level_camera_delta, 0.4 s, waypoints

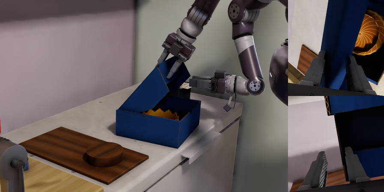R 202 387 1416, -93 5 36, -35 3 -93, 35. L 82 322 1306, -44 88 19, 81 48 -33, 40. Base. Camera 555, 1 30 95, 100 -4 0

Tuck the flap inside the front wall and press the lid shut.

R543505546517496486539 L499504497501500501499 B500500500
